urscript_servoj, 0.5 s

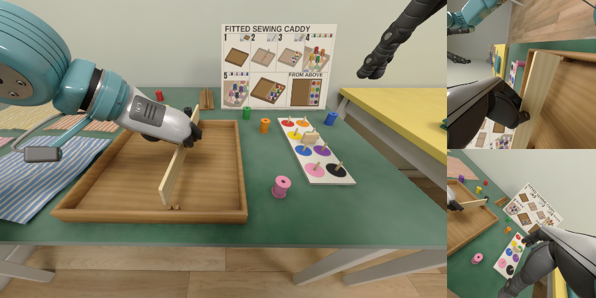R joints 163 48 -72 118 -72 109 -105, 452 -187 1020, 0 0 -100, 100 0 0, 96, tips 15 -12 123, 21 106 124, 4 106 125. L joints 125 49 -71 126 92 -62 -28, 547 85 868, 57 -5 -82, 14 99 4, 0, tips 13 -38 123, 18 -53 125, 4 -53 125. Torso joints 21. Base. Head 0 42. Camera 302 0 1070, 74 0 -67, 0 -100 0
servoj([2.8379, 0.8350, -1.2495, 2.0674, -1.2599, 1.8966, -1.8408]) # right
rq_move(0) # right
set_thumb([0.015, -0.012, 0.123]) # right
set_index([0.021, 0.106, 0.124]) # right
set_middle([0.004, 0.106, 0.125]) # right
servoj([2.1791, 0.8617, -1.2423, 2.2075, 1.6087, -1.0905, -0.4895]) # left
rq_move(255) # left
set_thumb([0.013, -0.038, 0.123]) # left
set_index([0.018, -0.053, 0.125]) # left
set_middle([0.004, -0.053, 0.125]) # left
set_torso([0.021])
set_base([0.000, 0.000, 0.0000])
set_head([0.0002, 0.7324])

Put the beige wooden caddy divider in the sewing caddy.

servoj([2.1480, 0.8949, -1.2364, 2.2418, 1.5609, -1.0367, -0.4391]) # left
rq_move(254) # left
set_thumb([0.011, -0.060, 0.114]) # left
set_index([0.019, -0.037, 0.118]) # left
set_middle([0.005, -0.042, 0.120]) # left
set_base([0.000, 0.000, 0.0001])
